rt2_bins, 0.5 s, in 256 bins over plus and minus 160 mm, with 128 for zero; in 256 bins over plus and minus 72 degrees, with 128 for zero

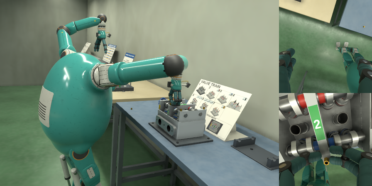R 382 -338 1031, 0 0 -100, -40 -92 0, 14, tips 0 -16 129, 12 15 130, -12 15 130. L 339 429 1255, 0 0 -100, 0 -100 0, 126, tips 0 75 145, 12 -74 147, -12 -74 147. Base. Camera -558 -1203 1400, 61 76 -24, 79 -61 7

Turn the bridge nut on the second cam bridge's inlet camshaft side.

0 110 140 127 128 128 128 227 128 127 128 128 128 128 128 127 127 128 128 128 128 128 128 0 128 128 128 128 128 128 128 128 128 128 128 128
